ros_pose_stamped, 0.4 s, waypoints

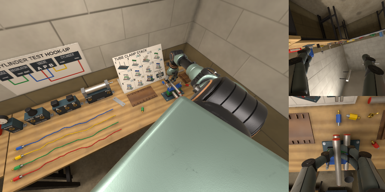R 395 -671 121, 0 0 -100, -34 -94 0, 12, tips 0 -14 145, 12 15 146, -12 15 146. L 303 501 134, 63 72 -29, -65 69 30, 126, tips 0 75 145, 12 -74 147, -12 -74 147. Base. Head -47 54. Camera 102 -55 824, 40 -43 -81, -73 -68 0
right_pose: {position: {x: 0.3947, y: -0.6712, z: 0.1211}, orientation: {x: 0.985, y: -0.171, z: -0.002, w: 0.000}}
right_gripper: {position: 0.0124}
right_thumb: {thumb_x: 0.0000, thumb_y: -0.0143, thumb_z: 0.1449}
right_index: {index_x: 0.0115, index_y: 0.0150, index_z: 0.1464}
right_middle: {middle_x: -0.0115, middle_y: 0.0154, middle_z: 0.1460}
left_pose: {position: {x: 0.3028, y: 0.5008, z: 0.1337}, orientation: {x: -0.211, y: 0.775, z: 0.329, w: 0.496}}
left_gripper: {position: 0.1261}
left_thumb: {thumb_x: 0.0000, thumb_y: 0.0751, thumb_z: 0.1454}
left_index: {index_x: 0.0115, index_y: -0.0741, index_z: 0.1465}
left_middle: {middle_x: -0.0115, middle_y: -0.0741, middle_z: 0.1465}
base: {forward: 0.0000, left: 0.0000, turn_left: 0.000}
head: {pan: -0.824, tilt: 0.943}

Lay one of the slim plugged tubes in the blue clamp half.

right_pose: {position: {x: 0.3949, y: -0.6705, z: 0.1139}, orientation: {x: 0.985, y: -0.175, z: -0.006, w: -0.003}}
right_gripper: {position: 0.0000}
right_thumb: {thumb_x: 0.0000, thumb_y: 0.0127, thumb_z: 0.1309}
right_index: {index_x: 0.0115, index_y: -0.0087, index_z: 0.1353}
right_middle: {middle_x: -0.0115, middle_y: -0.0066, middle_z: 0.1359}
left_pose: {position: {x: 0.3024, y: 0.5010, z: 0.1338}, orientation: {x: -0.212, y: 0.775, z: 0.328, w: 0.496}}
base: {forward: 0.0001, left: -0.0003, turn_left: 0.000}
